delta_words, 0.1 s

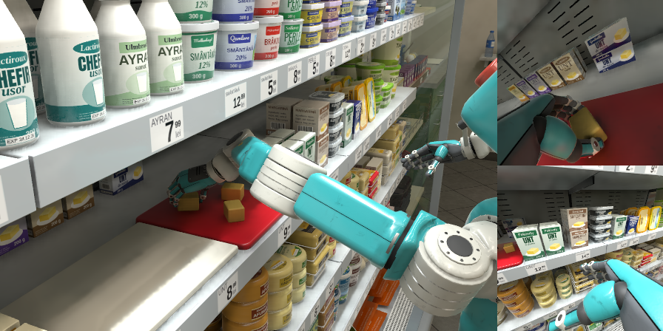R 325 351 960, -78 57 -26, -31 1 95, 63, tips 10 -8 81, 14 69 82, 3 70 83, -8 70 80, -19 69 68. L -115 389 904, -22 89 40, 98 19 12, 35, tips 10 -8 82, 14 -53 83, 3 -53 83, -8 -53 80, -18 -52 72. Camera 421, 0 34 94, 100 0 0

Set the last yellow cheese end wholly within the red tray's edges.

R right 0 tipaway 0 L down 1 close 13t500498500i500500500m500500500l500499500
